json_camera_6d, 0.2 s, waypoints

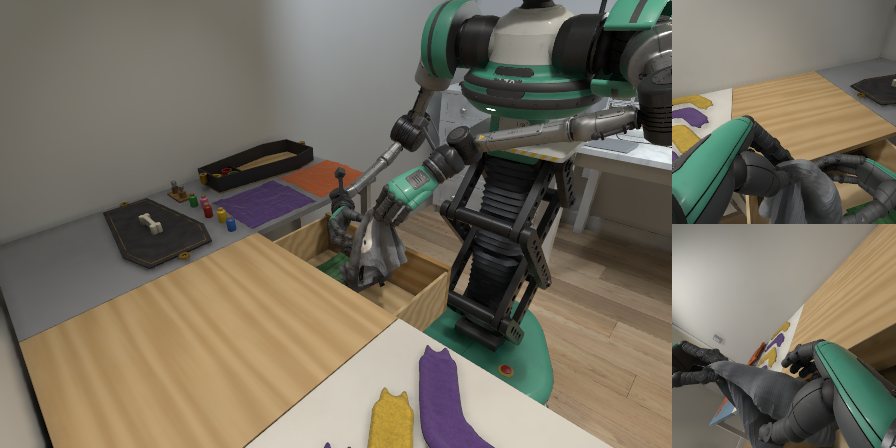R 63 19 952, 66 33 -68, -75 36 -55, 78, tips 15 0 125, 21 93 125, 4 93 126, -12 93 122, -28 91 108. L 99 -26 856, -41 59 69, 71 -27 65, 3, tips 15 -36 126, 21 -53 126, 4 -53 126, -12 -47 122, -27 -48 110. Base. Camera 1330, -5 -87 -50
{"right": {"position": [0.063, 0.019, 0.952], "rotation": [-0.069, -0.873, -0.483, -0.752, 0.364, -0.550], "gripper": 0.078, "thumb": [0.015, 0.000, 0.125], "index": [0.021, 0.093, 0.125], "middle": [0.004, 0.093, 0.126], "ring": [-0.012, 0.093, 0.122], "little": [-0.028, 0.091, 0.108]}, "left": {"position": [0.099, -0.026, 0.856], "rotation": [-0.573, -0.758, 0.312, 0.712, -0.271, 0.648], "gripper": 0.003, "thumb": [0.015, -0.036, 0.126], "index": [0.021, -0.053, 0.126], "middle": [0.004, -0.053, 0.126], "ring": [-0.012, -0.047, 0.122], "little": [-0.027, -0.048, 0.110]}, "base": [0.000, 0.000, 0.000]}

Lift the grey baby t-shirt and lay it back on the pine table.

{"right": {"position": [0.065, 0.017, 0.955], "rotation": [-0.066, -0.874, -0.481, -0.867, 0.288, -0.406], "gripper": 0.074, "thumb": [0.015, 0.003, 0.125], "index": [0.021, 0.090, 0.126], "middle": [0.004, 0.092, 0.126], "ring": [-0.012, 0.092, 0.122], "little": [-0.028, 0.094, 0.107]}, "left": {"position": [0.099, -0.026, 0.855], "rotation": [-0.573, -0.758, 0.312, 0.712, -0.271, 0.648], "gripper": 0.000, "thumb": [0.017, -0.063, 0.115], "index": [0.020, -0.038, 0.120], "middle": [0.005, -0.045, 0.122], "ring": [-0.012, -0.048, 0.121], "little": [-0.027, -0.048, 0.110]}, "base": [0.000, 0.000, -0.001]}
